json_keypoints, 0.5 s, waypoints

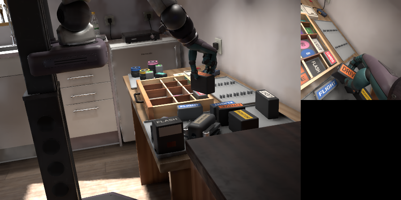R 459 -186 925, 1 -1 -100, 94 33 0, 34, tips 15 23 124, 23 72 125, 6 72 125, -10 42 56, -22 42 51. Base. Camera 68 -1181 1195, 19 93 -31, 97 -23 -10
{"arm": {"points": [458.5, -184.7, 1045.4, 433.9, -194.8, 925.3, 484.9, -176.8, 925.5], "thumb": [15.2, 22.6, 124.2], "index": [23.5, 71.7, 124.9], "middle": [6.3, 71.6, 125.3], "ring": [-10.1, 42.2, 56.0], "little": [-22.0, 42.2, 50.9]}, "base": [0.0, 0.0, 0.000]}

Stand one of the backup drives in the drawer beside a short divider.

{"arm": {"points": [378.9, -94.4, 1039.6, 370.4, -111.2, 919.5, 387.7, -76.1, 919.8], "thumb": [16.0, 38.7, 120.4], "index": [22.8, 64.4, 123.3], "middle": [5.8, 63.4, 122.5], "ring": [-10.1, 42.8, 56.0], "little": [-21.5, 41.8, 51.2]}, "base": [0.0, 0.1, 0.000]}
